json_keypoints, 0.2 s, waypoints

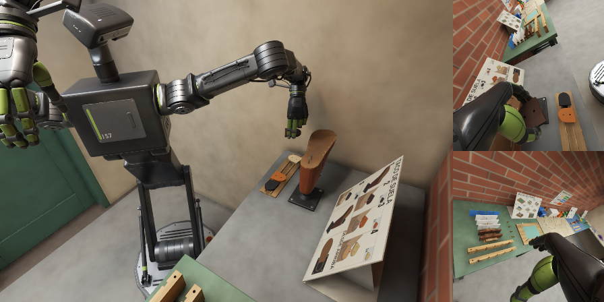R 425 35 607, 0 0 -100, 100 0 0, 96, tips 15 -12 123, 21 106 124, 4 106 125, -13 107 122, -28 104 102. L 14 626 255, 0 0 -100, -95 31 0, 53, tips 15 -13 124, 23 -81 125, 6 -81 125, -10 -42 56, -22 -42 51. Base. Camera 831 333 781, -82 2 -58, 9 99 -10
{"right": {"points": [425.3, 35.4, 727.4, 367.1, 35.1, 607.6, 483.1, 35.2, 607.3], "thumb": [15.0, -12.0, 123.1], "index": [21.1, 105.6, 124.2], "middle": [3.9, 106.3, 125.3], "ring": [-12.5, 106.7, 121.6], "little": [-28.1, 104.3, 102.2]}, "left": {"points": [13.6, 626.3, 374.7, -21.0, 637.0, 254.6, 48.4, 614.7, 254.8], "thumb": [15.4, -13.1, 124.3], "index": [23.4, -81.1, 125.3], "middle": [6.3, -80.9, 125.2], "ring": [-9.9, -42.0, 56.0], "little": [-22.0, -42.0, 50.6]}, "base": [0.0, 0.0, 0.000]}

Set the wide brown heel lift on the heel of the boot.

{"right": {"points": [425.2, 35.2, 727.5, 366.9, 35.0, 607.7, 482.9, 35.0, 607.4]}, "left": {"points": [33.6, 624.1, 390.4, 9.7, 638.4, 270.1, 59.3, 607.6, 270.7], "thumb": [16.3, -31.3, 121.4], "index": [22.6, -71.8, 124.4], "middle": [6.1, -70.7, 123.3], "ring": [-10.0, -42.1, 55.9], "little": [-21.6, -42.1, 50.5]}}
